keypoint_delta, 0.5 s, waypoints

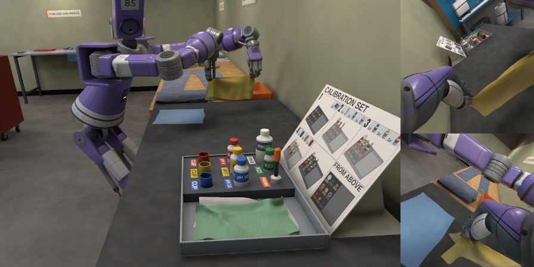R 32 273 1491, 0 100 0, -9 0 100, 0, tips 13 42 124, 21 48 125, 6 52 126, -13 47 122. L 250 273 1506, 0 100 0, -9 0 100, 0, tips 13 -41 124, 21 -49 125, 3 -48 126, -12 -47 121. Base. Camera 480, -1 36 93, 100 3 0

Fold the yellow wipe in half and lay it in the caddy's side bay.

R476458466501501500501501500t507543474i497475486m499484491r500500500 L477458464500501499499501499t508460475i496527485m503514492r500500500 B500500500
